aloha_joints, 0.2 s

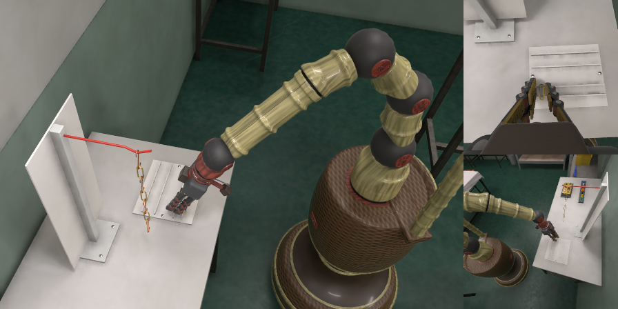R joints -7 10 28 94 -25 30 48, 682 20 55, 38 -16 -91, -38 -93 1, 21. Torso joints 25. Base. Camera 737 744 1138, -18 -62 -76, -98 20 6
[-0.118, 0.169, 0.481, 1.635, -0.430, 0.517, 0.844, 0.16, 0.025, 0.000, 0.000, 0.000]

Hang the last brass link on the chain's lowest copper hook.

[-0.118, 0.172, 0.490, 1.637, -0.440, 0.506, 0.856, 0.16, 0.025, 0.000, 0.000, 0.000]
